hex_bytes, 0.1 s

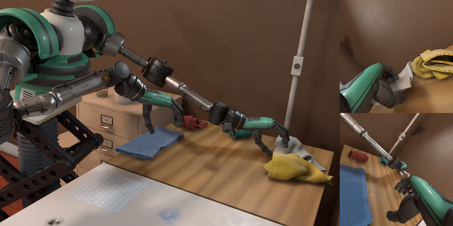R 7 378 972, 25 96 9, 90 -26 34, 60, tips 15 9 125, 21 84 125, 4 84 125, -12 85 121, -28 87 109. L 380 461 1052, 61 79 -9, -78 62 12, 40, tips 15 -20 124, 21 -74 125, 4 -75 125, -13 -75 121, -27 -77 109. Base. Camera 670, 2 33 94, 100 -7 0

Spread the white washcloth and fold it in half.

8008008008008008005FE80080080080080080080080080080080080080080080080080080080080080094A800800800800800800800800800800800800800800800800800800
